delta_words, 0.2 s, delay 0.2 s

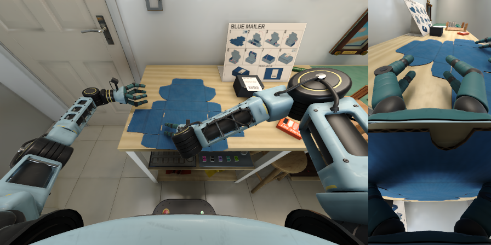R 16 460 309, 4 73 68, -100 0 5, 112, tips 18 -96 112, 19 96 112, -19 93 114, -19 -95 113. L -204 410 492, 95 14 27, 28 -1 -96, 60, tips 19 38 131, 19 -38 131, -19 -38 131, -19 38 131. Base. Head 0 53. Camera 1270, 0 80 60, 100 0 0

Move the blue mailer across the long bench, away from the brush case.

R left 9 down 5 near 56 ccw 3t504503503i500496503m500501499r500500500 L right 0 open 1t500500500i500500500m500500500r500500500 B500500500
